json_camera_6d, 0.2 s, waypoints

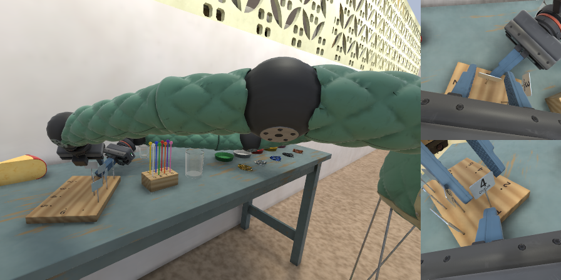R -385 115 743, -41 65 -64, -90 -16 41, 0. L -395 73 704, -21 47 86, 97 1 24, 50. Camera 1175, 7 -97 -25
{"right": {"position": [-0.385, 0.115, 0.743], "rotation": [-0.165, -0.742, -0.650, -0.895, -0.164, 0.414], "gripper": 0.000}, "left": {"position": [-0.395, 0.073, 0.704], "rotation": [-0.105, -0.882, 0.460, 0.971, 0.009, 0.239], "gripper": 0.050}}

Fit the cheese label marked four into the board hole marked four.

{"right": {"position": [-0.385, 0.117, 0.745], "rotation": [-0.168, -0.741, -0.651, -0.894, -0.164, 0.417], "gripper": 0.001}, "left": {"position": [-0.394, 0.075, 0.704], "rotation": [-0.105, -0.881, 0.461, 0.971, 0.011, 0.240], "gripper": 0.050}}
